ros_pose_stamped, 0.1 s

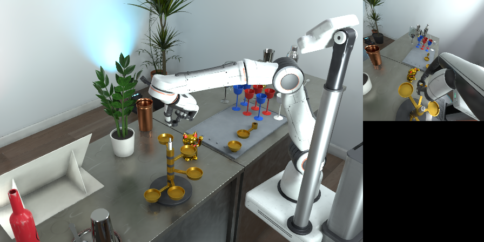R 499 302 323, 30 0 -95, 10 -99 4, 13, tips 21 42 177, 22 88 178, 10 64 89, -14 61 79, -31 60 72. Base. Camera -532 1072 1115, 67 -52 -53, -61 -79 0
pose: {position: {x: 0.4986, y: 0.3022, z: 0.3231}, orientation: {x: 0.987, y: 0.054, z: 0.151, w: 0.010}}
gripper: {position: 0.0126}
thumb: {thumb_x: 0.0215, thumb_y: 0.0425, thumb_z: 0.1766}
index: {index_x: 0.0216, index_y: 0.0884, index_z: 0.1782}
middle: {middle_x: 0.0097, middle_y: 0.0643, middle_z: 0.0886}
ring: {ring_x: -0.0142, ring_y: 0.0614, ring_z: 0.0794}
little: {little_x: -0.0312, little_y: 0.0595, little_z: 0.0719}
base: {forward: 0.0000, left: 0.0000, turn_left: 0.000}

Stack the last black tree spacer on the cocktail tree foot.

pose: {position: {x: 0.4697, y: 0.3378, z: 0.3293}, orientation: {x: 0.988, y: 0.050, z: 0.148, w: 0.008}}
gripper: {position: 0.0002}
thumb: {thumb_x: 0.0233, thumb_y: 0.0648, thumb_z: 0.1700}
index: {index_x: 0.0247, index_y: 0.0672, index_z: 0.1713}
middle: {middle_x: 0.0097, middle_y: 0.0643, middle_z: 0.0885}
ring: {ring_x: -0.0144, ring_y: 0.0618, ring_z: 0.0792}
little: {little_x: -0.0305, little_y: 0.0592, little_z: 0.0728}
base: {forward: -0.0001, left: 0.0000, turn_left: 0.000}
